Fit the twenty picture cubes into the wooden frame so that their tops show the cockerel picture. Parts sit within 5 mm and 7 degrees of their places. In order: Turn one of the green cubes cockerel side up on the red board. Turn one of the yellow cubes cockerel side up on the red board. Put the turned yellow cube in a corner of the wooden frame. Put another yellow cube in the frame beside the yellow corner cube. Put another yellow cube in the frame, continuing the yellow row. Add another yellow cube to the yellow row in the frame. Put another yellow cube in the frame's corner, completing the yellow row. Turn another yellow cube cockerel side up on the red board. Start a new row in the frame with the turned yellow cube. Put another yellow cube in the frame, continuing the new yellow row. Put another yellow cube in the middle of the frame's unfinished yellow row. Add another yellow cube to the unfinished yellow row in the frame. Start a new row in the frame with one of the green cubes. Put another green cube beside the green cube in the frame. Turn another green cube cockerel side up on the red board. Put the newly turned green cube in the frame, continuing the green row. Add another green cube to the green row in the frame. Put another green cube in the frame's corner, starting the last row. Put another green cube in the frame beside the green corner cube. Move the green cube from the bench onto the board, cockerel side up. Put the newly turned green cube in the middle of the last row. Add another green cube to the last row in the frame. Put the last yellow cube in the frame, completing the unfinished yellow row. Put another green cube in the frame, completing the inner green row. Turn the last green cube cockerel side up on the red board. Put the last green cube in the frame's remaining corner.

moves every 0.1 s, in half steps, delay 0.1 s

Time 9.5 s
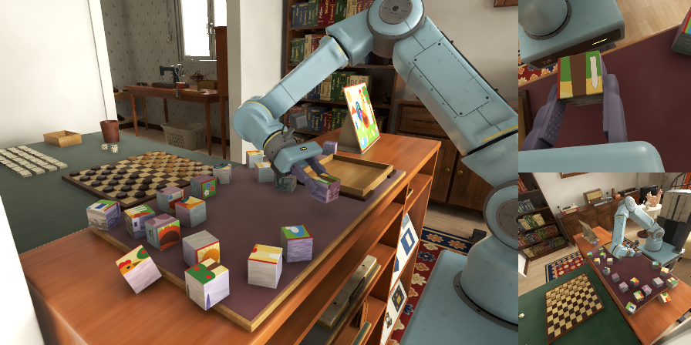C520 R524559393558549435425500434039e561486426

R500512500
hold
hold
hold
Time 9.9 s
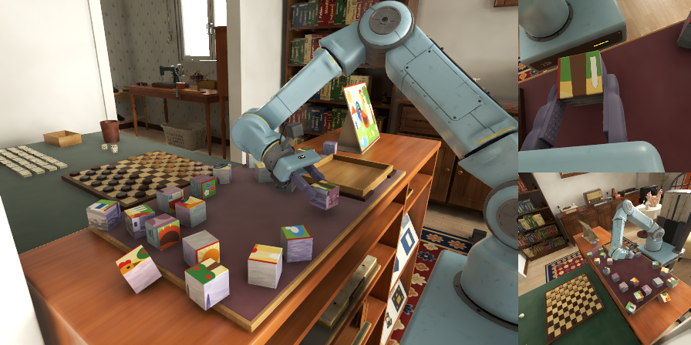C520 R524562394559547434425501434039e559489427

R500504500
R502508500
R502516500
R502520500
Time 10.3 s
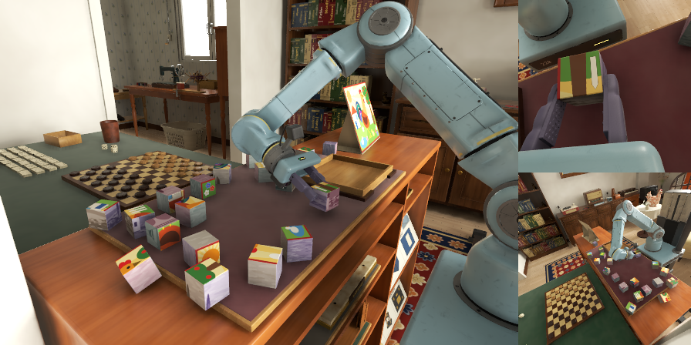C520 R524563394559547434425501434039e559489428

R502520500
R502518500
R502512500
R500506500500500500513
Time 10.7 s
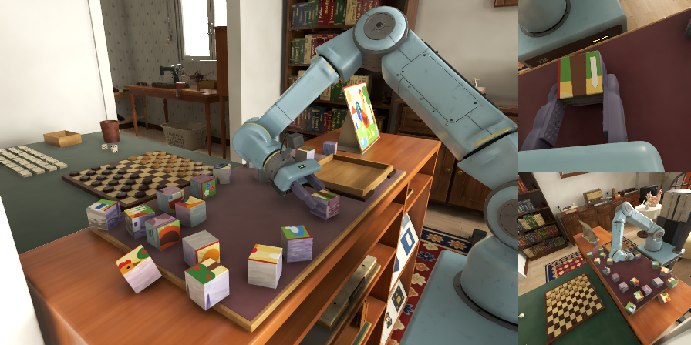C520 R525567394559547434425501434039e558491429

R500502500
hold
hold
hold
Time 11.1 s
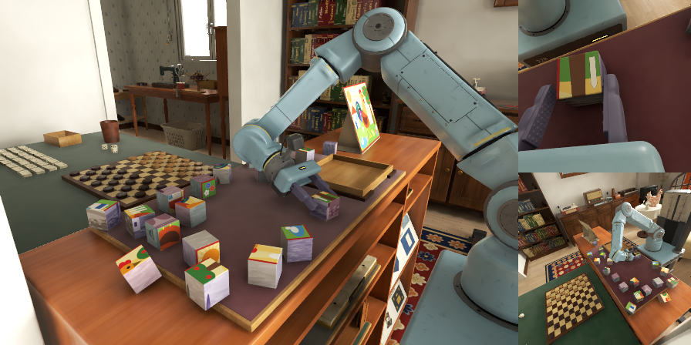C520 R525568394559547434425501434052e557492429

hold
R498500500
R496498497
R498490498
R500480498
R500462500
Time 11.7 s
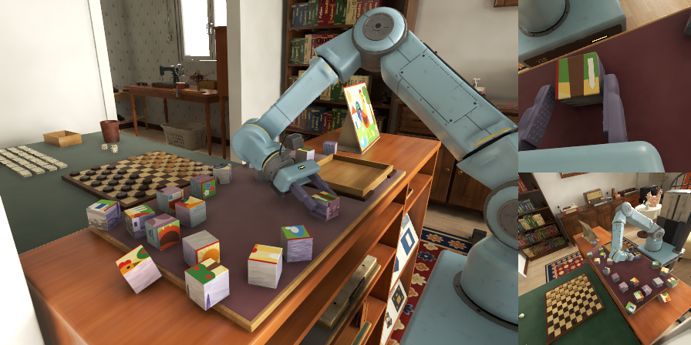C520 R524567393559547434425501434052e557491428

R496448497502500502500
R484446483511500510500
R467452467519500519500
R444462443534500529500e505446428
